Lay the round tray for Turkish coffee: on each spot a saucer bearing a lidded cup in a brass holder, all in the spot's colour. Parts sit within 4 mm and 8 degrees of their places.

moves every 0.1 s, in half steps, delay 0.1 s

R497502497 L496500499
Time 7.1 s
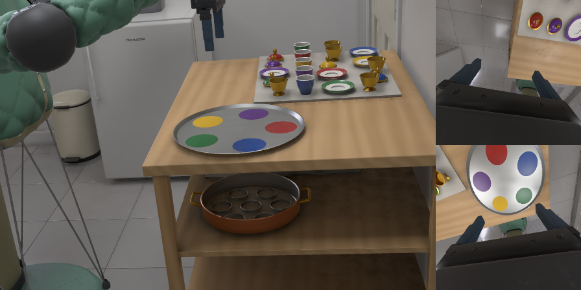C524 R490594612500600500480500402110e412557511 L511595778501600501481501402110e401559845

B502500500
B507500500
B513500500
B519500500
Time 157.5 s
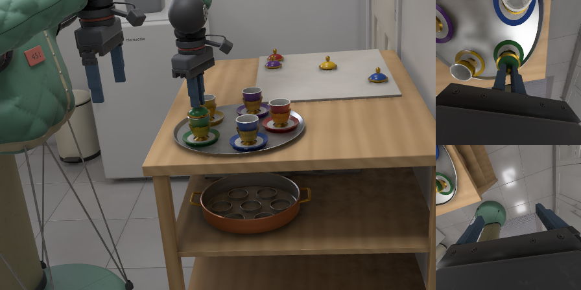C524 R439593533500600500480500402110e340574466 L477627597500600501449500414012e489532716

hold
hold
L497500503500500500522
hold
hold
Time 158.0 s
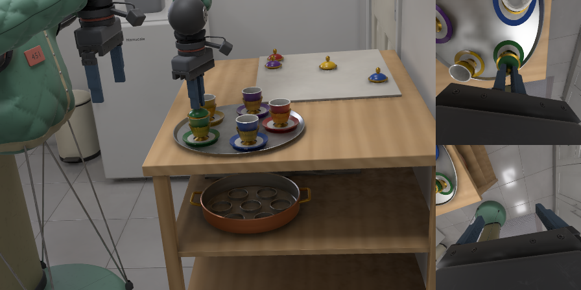C524 R439593533500600500480500402110e340574466 L477627597500600500449500414012e489532716

hold
hold
hold
L499484502
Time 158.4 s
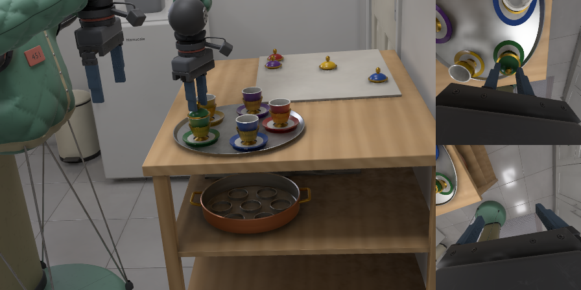C524 R439593533500600500480500402110e340575466 L477628597500600501449500414034e489532716

L499466502e495490496
L505458522e493486518
L517462555e496492553
L529476585e497502580
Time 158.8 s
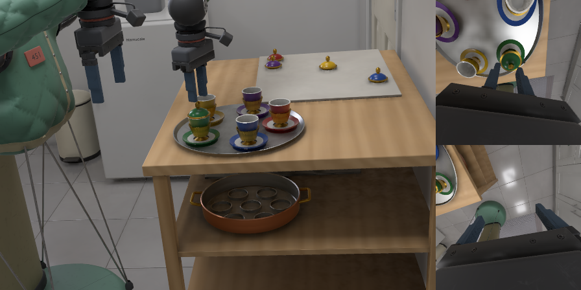C524 R439593533500600500480500402110e340575466 L478621600500600500449501414034e488529719

L535492600e497512590
L537502604e496518592
L539506605500500500500e492520593
L537508601e488520588
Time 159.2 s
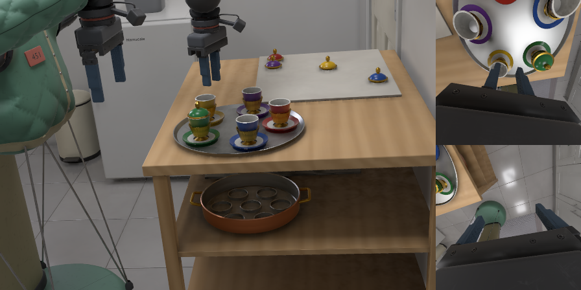C524 R440592534500600500480500402110e340575466 L486620621500600500448500414034e486530740

L537508601e485522588
L537506604e481524590
L537508607e477526589
L537508607e474524584
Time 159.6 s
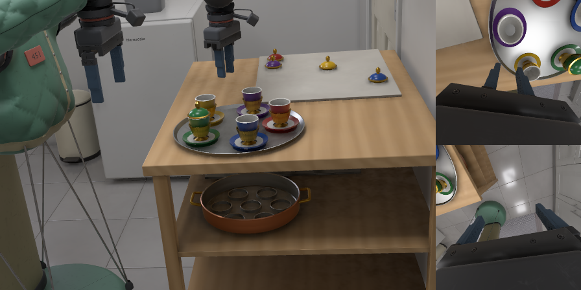C524 R439593533500600500480500402110e340575466 L496623644500600500448500414034e482533762

L537508604e472526580
L538508603e470530579
L539508605e467530576
L537508604e465528572
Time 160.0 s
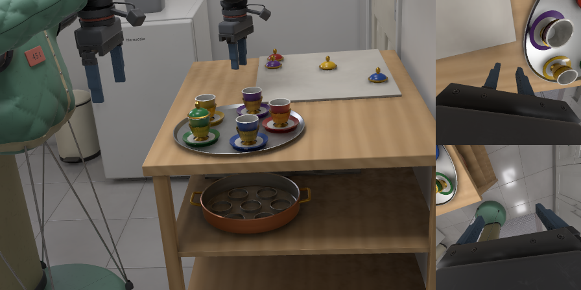C524 R439593533500600500480500402110e340575466 L505625666500600500448500414034e475539783

L537508604e463528568
L537508604e463528562
L539508605e462528560
L537506604e462530557
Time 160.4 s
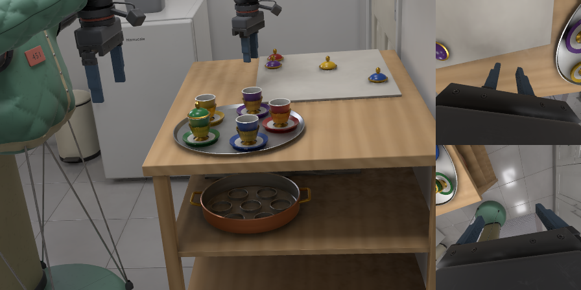C524 R439593533500600500480500402110e340575466 L514627689500600500448500414034e466544801

L537508604e463530552
L537508607e462528547
L537508604e463524542
L535510600e468526536
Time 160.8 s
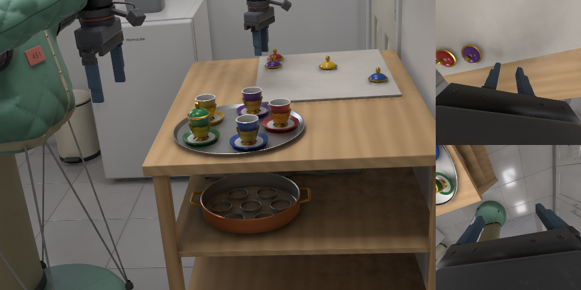C524 R439593533500600500480500402110e339575466 L524630714500600500448500414034e453552817

L535512597e472526531
L530514581e478520524
L521518558
L509514533
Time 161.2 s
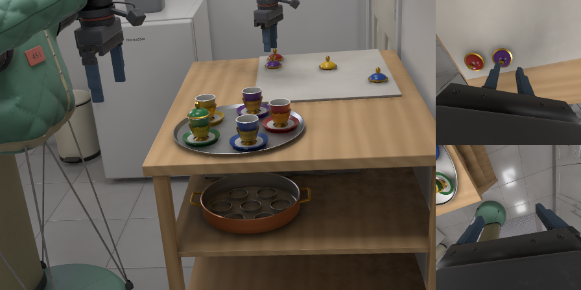C524 R439592534500600500480500402110e339575466 L531633731500600500448500414034e447556823

L502506514
L499498502
hold
hold
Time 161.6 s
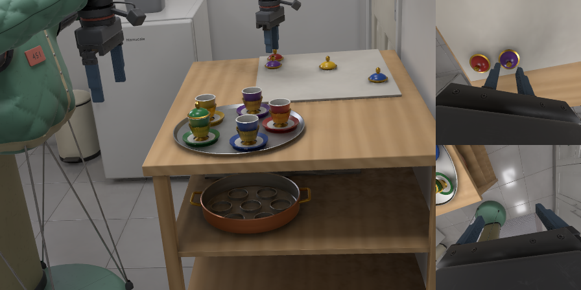C524 R439592533500600500480500402110e340575466 L532635733500600500448500414034e446558825

hold
hold
L498498499
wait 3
L499514502
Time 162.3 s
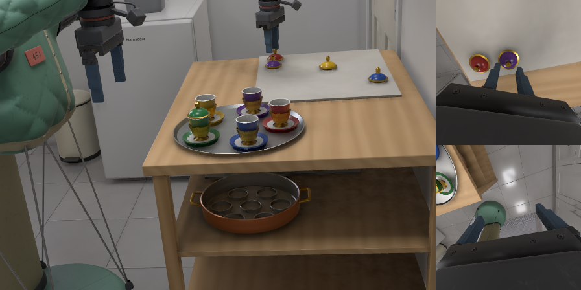C524 R439592533500600500480500402110e340575466 L532635733500600500448500414034e446558824

L499528502
L497532500
L497524500
hold
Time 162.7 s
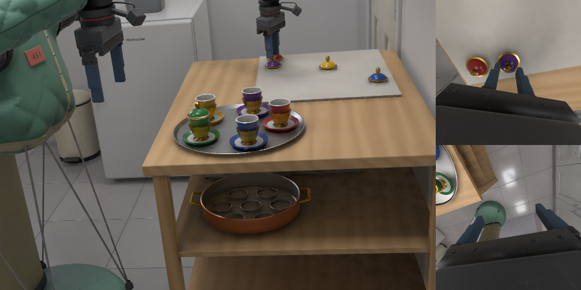C524 R439592533500600500480500402110e340575466 L532640733500600500448500414034e447559824

L499502502
hold
L497498500
L497496500500500500466
hold
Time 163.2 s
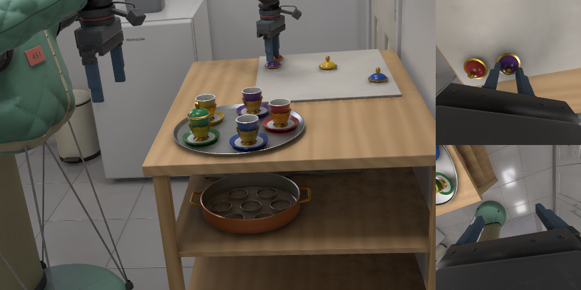C524 R439592533500600500480500402110e339575466 L532642733500600500448500414034e448560824

hold
hold
hold
hold
hold
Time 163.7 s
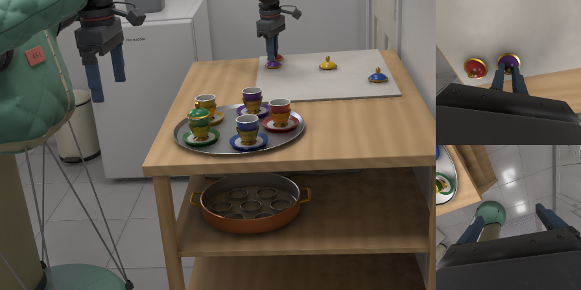C524 R439592533500600500480500402110e340575466 L532641733500600500448500414012e448560824

hold
L497496500
L497480497
L496462492e509482489
L493446471e515470481
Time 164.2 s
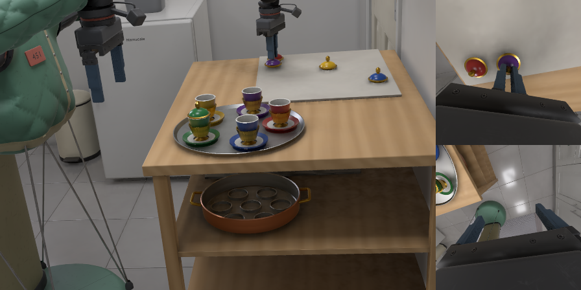C524 R439592533500600500480500402110e340575466 L532639733500600500448500414012e447560824

L488440444
L483450422
L481464408e549468449
L479478401e554470443
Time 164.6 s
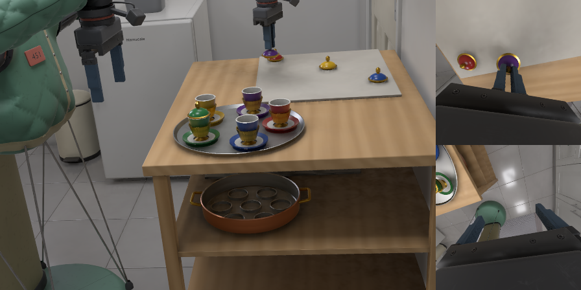C524 R439592533500600500480500402110e340575466 L528628717500600501448500414012e454552817

L478484400e556474437
L478488403e554478436
L478486403e554480433
L479488401e554476426
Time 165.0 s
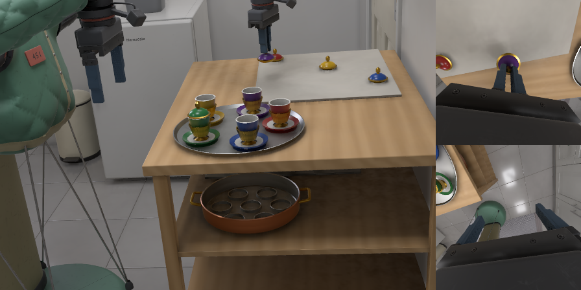C524 R439593533500600500480500402110e340575466 L524625697500600501449501414012e461547807

L479490401e553480425
L478488400e551482420
L478488400e548480418
L480486404e546484417
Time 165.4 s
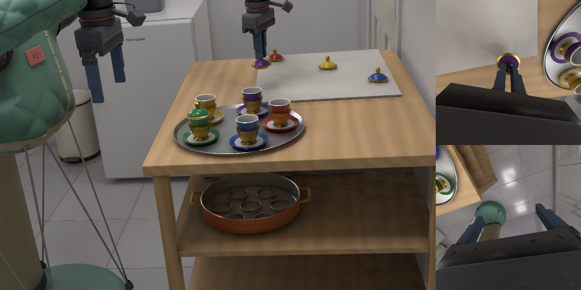C524 R439593533500600500480500402110e339575466 L519623675500600501449501414012e471541791

L480486404e544488417
L480488404e542490413
L480490404e539490410
L480490407e536492411
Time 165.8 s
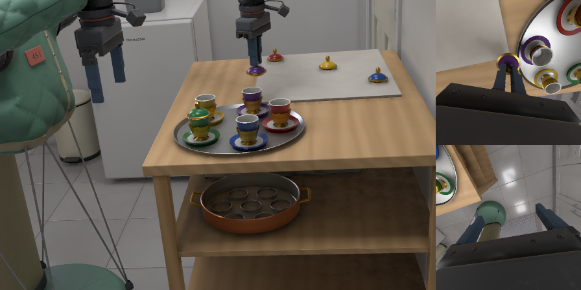C524 R439593533500600500480500402110e340575466 L514621653500600501449501414012e480537773

L479496414e531496417
L486504438e524504435
L489508460e519510454
L494504482e513510474
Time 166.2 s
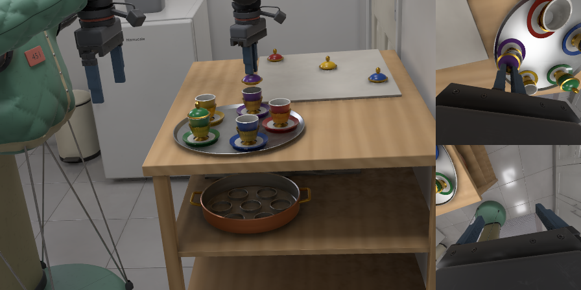C524 R439593533500600500480500402110e340575466 L511622636500600501448501414012e485535757

Le508508483
hold
hold
hold
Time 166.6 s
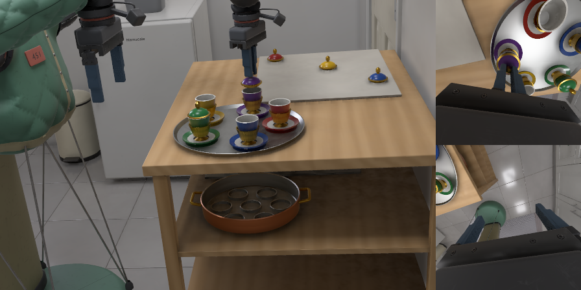C524 R439592533500600500480500402110e340575466 L510622634500600500448500414012e486535755

hold
L499498504
hold
hold
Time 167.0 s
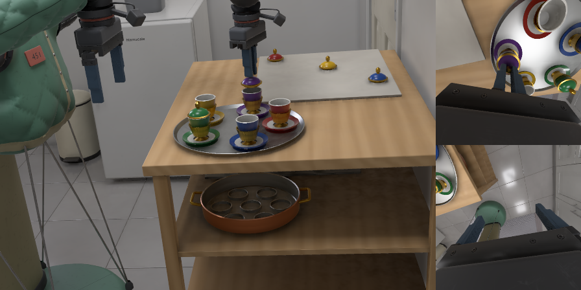C524 R439593533500600500480500402110e340575466 L510622634500600500448500414012e486535754

hold
hold
L499510502
L497522503
L497522503
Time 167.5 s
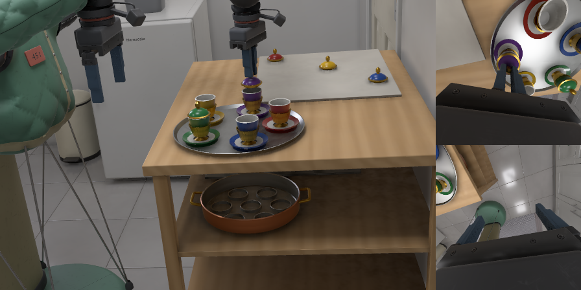C524 R439593533500600500480500402110e340575466 L510623634500600500448500414012e486536754

L499514502
L497508503
L497500503
hold
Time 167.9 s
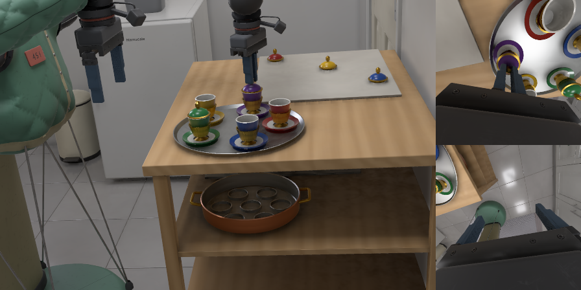C524 R439593533500600500480500402110e340575466 L510627634500600500448500414012e487538754

hold
L497500503500500500522
hold
hold
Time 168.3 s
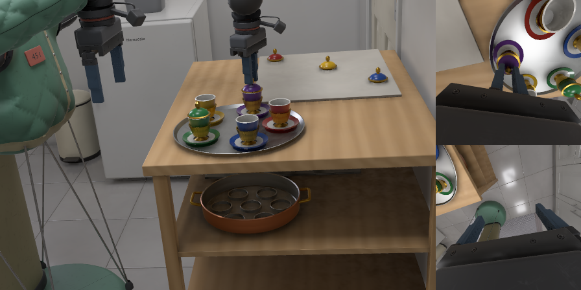C524 R439593533500600500480500402110e340575466 L510627634500600500448500414028e487538754

hold
L497494503
L499480502
L503464505e498490493
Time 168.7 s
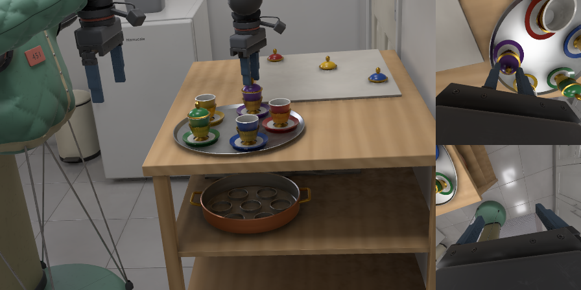C524 R439593533500600500480500402110e340575466 L510627635500600500448500414034e487538754

L527460517e496492502
L554466528e499504507
L576484540e504518511
L588502547e508526509
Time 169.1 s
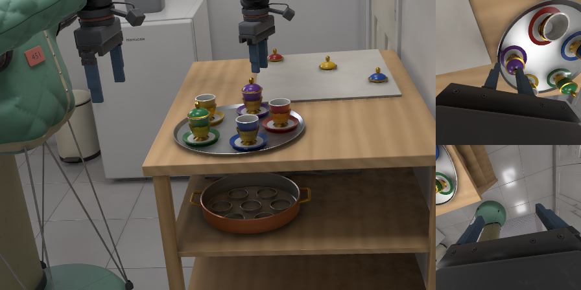C524 R439592533500600500480500402110e340575466 L519620638500600500448500414034e485536757

L592510548e510530503
L589510546e511530499
L589512546e512532494
L590510547e513534493
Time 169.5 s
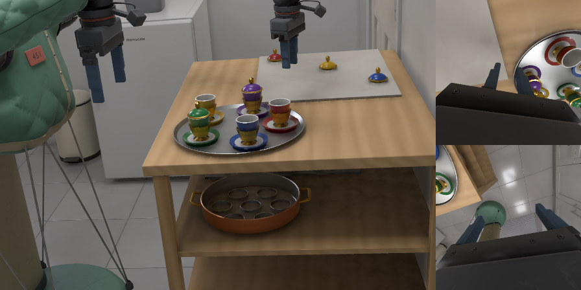C524 R440593533500600500480500402110e340575466 L539622648500600500448500414034e486540760

L591512550e514532488
L588512547e515532484
L590510547e518534478
L590512547e520536472
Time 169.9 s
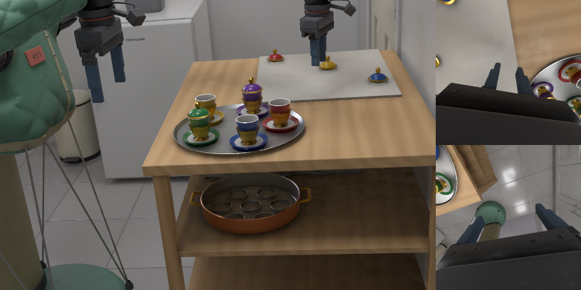C524 R439593533500600500480500402110e340575466 L560625657500600500448500414034e488546760

L590510547e519532467
L589510546e521536461
L589510546e522540456
L589512546e523540449
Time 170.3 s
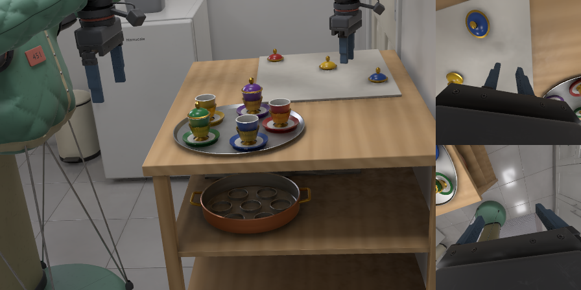C524 R439593533500600500480500402110e339575466 L581628667499600500448500414034e491552756

L583516544e525544443
L574516539e525546440
L557518531e522544444
L535518518e518536453
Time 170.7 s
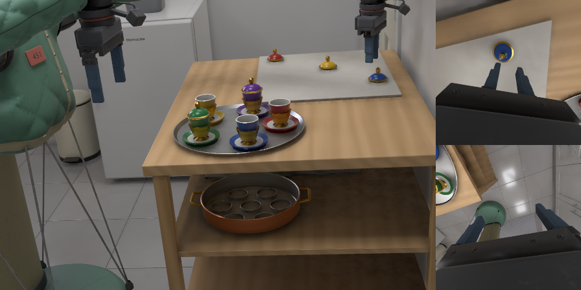C524 R439593533500600500480500402110e339575466 L599632676499600500449500414034e494559748

L515510510
hold
hold
hold
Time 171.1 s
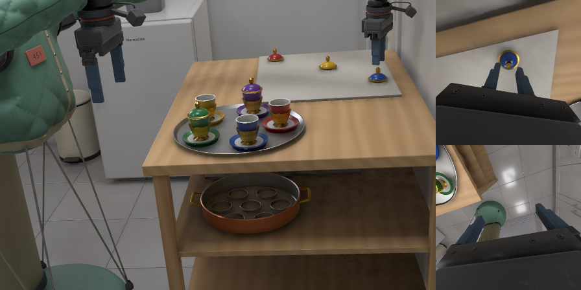C524 R439593533500600500480500402110e339575466 L602635677500600500448500414034e495562745

L497514500
L497530500
L497532503
L497522503
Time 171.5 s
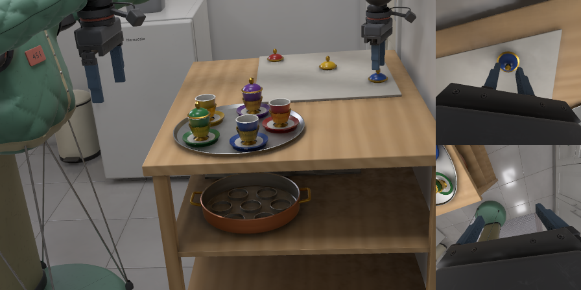C524 R439593533500600500480500402110e339575466 L602639677500600500448500414034e496564745

L497510503
hold
hold
hold
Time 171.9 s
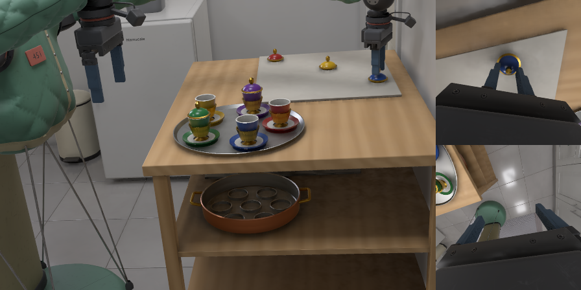C524 R439593533500600500480500402110e339575466 L602642677500600500448500414034e496566745

L497498500500500500466
hold
hold
L497496503
hold
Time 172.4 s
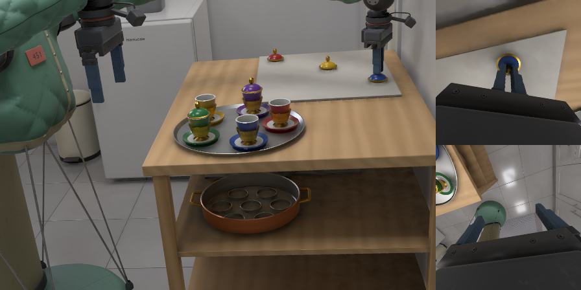C524 R439593533500600500480500402110e339575466 L602642677500600500448500414012e496566745

hold
L497494503
L496478499
L489460494e501488480
L475446480e498474483
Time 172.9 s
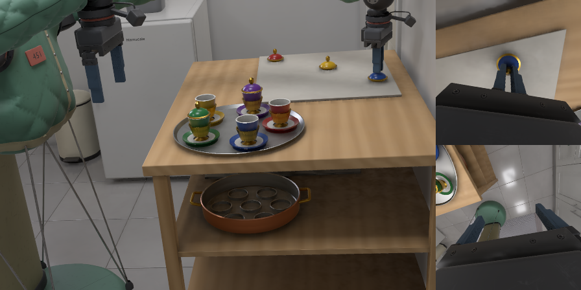C524 R439593533500600500480500402110e339575466 L602640677500600500448500414012e496565745

L458440463
L443450446
L432466438
L429478432e498480483
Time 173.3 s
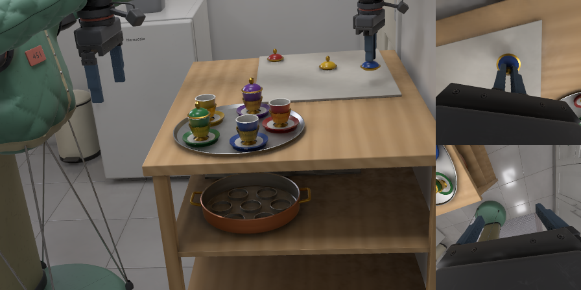C524 R439592533500600500480500402110e339575466 L594629668500600500448501414012e494557747

L427486431e501486480
L425486430e503492477
L424488431499500502500e503490474
L425488430e502486468
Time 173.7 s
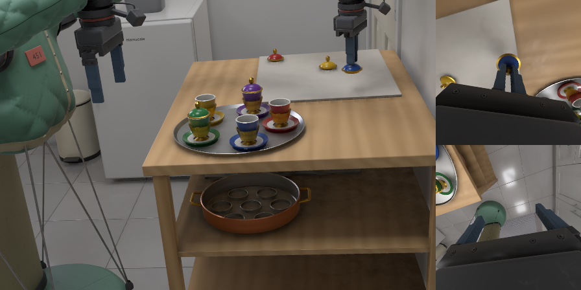C524 R439593533500600500480500402110e339575466 L577626653501600501448501414012e493551747

L425486430
L425486430
L427488431e504494463
L425486430e505490455
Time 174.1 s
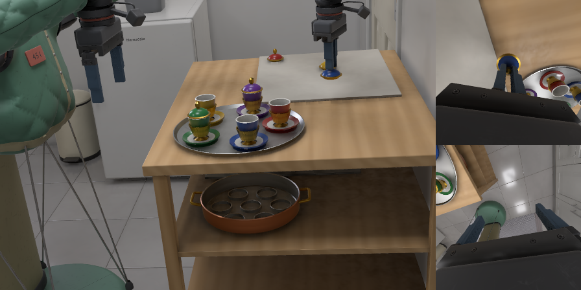C524 R439593533500600500480500402110e340575466 L561624638500600500449500414012e492546743

L425486430e503486451
L425486430
L424486429
L424488429e504494444
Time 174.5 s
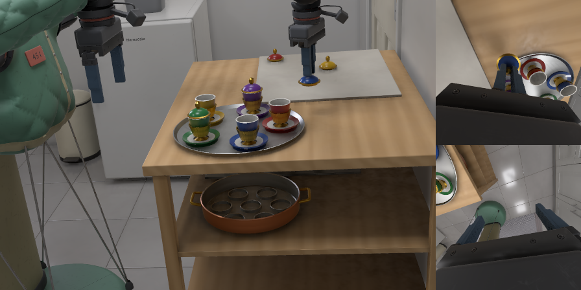C524 R439593533500600500480500402110e340575466 L545621622500600500449500414012e492541735

L425488430e502490440
L427486434e502492440
L423486430e502494437
L425488430e501498434
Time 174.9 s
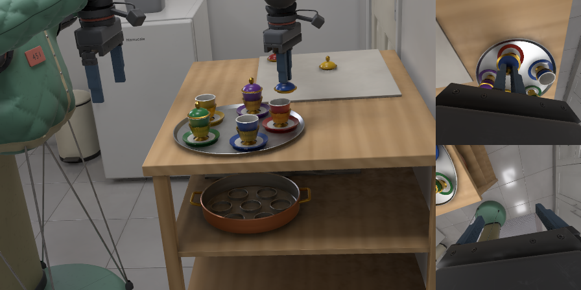C524 R439593533500600500480500402110e340575466 L528619606500600500449500414012e491537725

L425490430e499498430
L429498432e499502430
L435506440e500508433
L454516458e502514450
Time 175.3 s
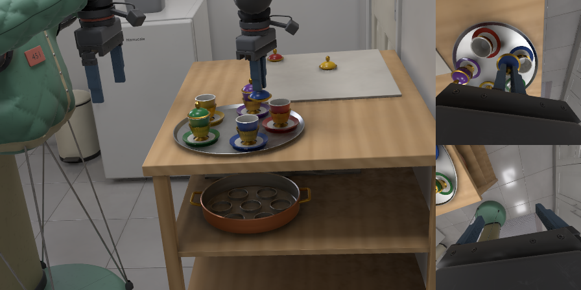C524 R439593533500600500480500402110e340575466 L512618591500600500448500414012e490534713

L472522477
L488514493
hold
hold
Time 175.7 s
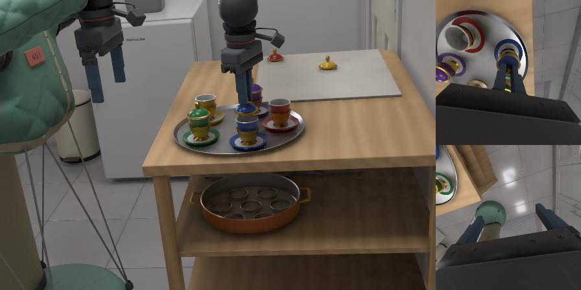C524 R439593533500600500480500402110e340575466 L505622584500600500448500414012e490536707

hold
L497510503
L499522502
L499522502
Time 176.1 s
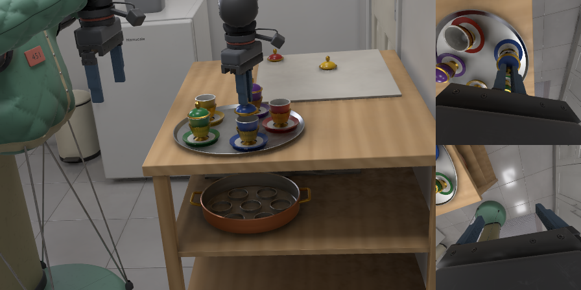C524 R439592533500600500480500402110e340575466 L505624584500600500448500414012e490537706

L499514504
L499506504
hold
hold
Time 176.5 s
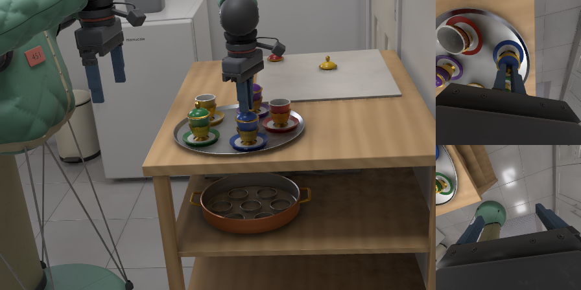C524 R439593533500600500480500402110e340575466 L505627584500600500449500414012e491538706

hold
L497500503500500500522
hold
hold
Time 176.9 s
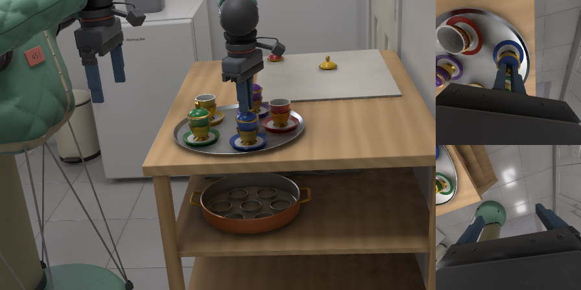C524 R439593533500600500480500402110e340575466 L505628584500600500448500414022e491538706

L499496502
L499492502
L497476503
L501462508e495488496
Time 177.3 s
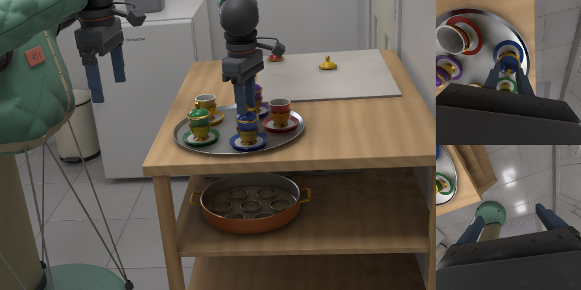C524 R439593533500600500480500402110e340575466 L505627584500600500448500414034e491539706

L513458531
L526466560
L536482583e504506562
L541496592e503510567
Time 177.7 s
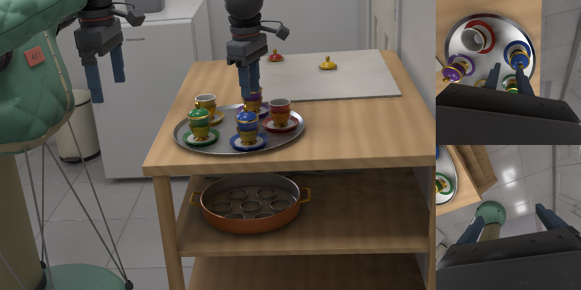C524 R439593533500600500480500402110e340575466 L509620593500600500448500414034e490535714

L543504596e505518568
L543506593e501516565
L543506593e500518564
L543506593e498520563
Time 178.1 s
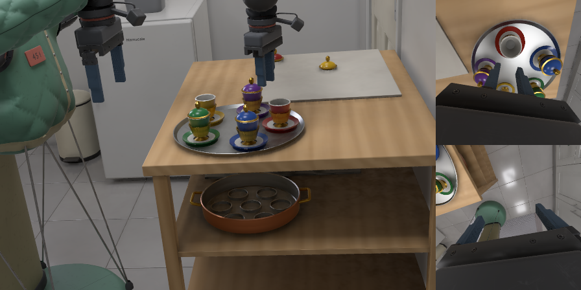C524 R439593533500600500480500402110e340575466 L520621614500600500448500414034e490536732

L543506593e497522562
L543506593e495522560
L543508596e492522561
L545506598e491522559
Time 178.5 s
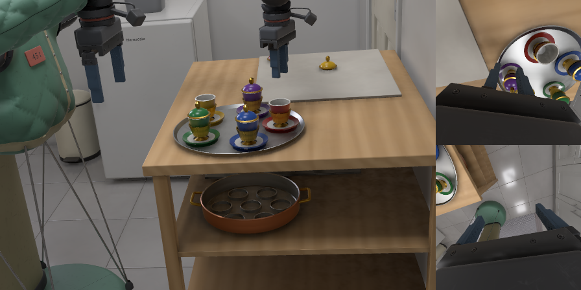C524 R439592533500600500480500402110e340575466 L530623634500600500448500414034e488538749

L542506595e490520554
L543506596e490520551
L545506595e490522548
L545508595e489524545
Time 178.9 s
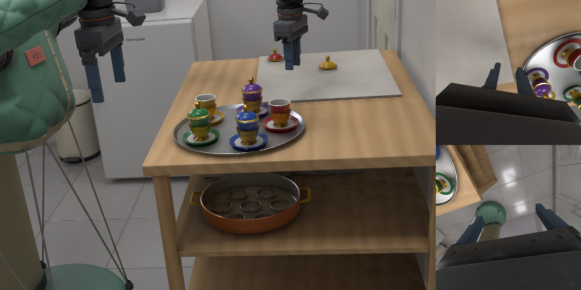C524 R439592533500600500480500402110e340575466 L541625655500600500448500414034e485542764

L543508596e488522544
L543506596e488526544
L543506596e489526540
L543508596e489520532
